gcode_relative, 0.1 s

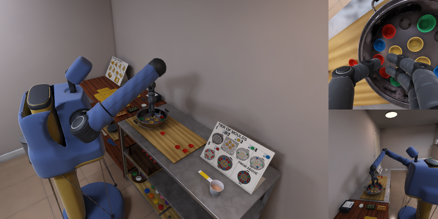R 646 128 123, -9 -27 -96, 26 92 -29, 10, tips 0 -17 176, 15 16 178, -15 16 178. Base. Camera 60 -1252 1093, 39 76 -52, 90 -44 2

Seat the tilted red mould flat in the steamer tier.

G91 G1 X18.0 Y-5.1 Z-2.1 A-0.6 B0.1 C-2.9 S10.3
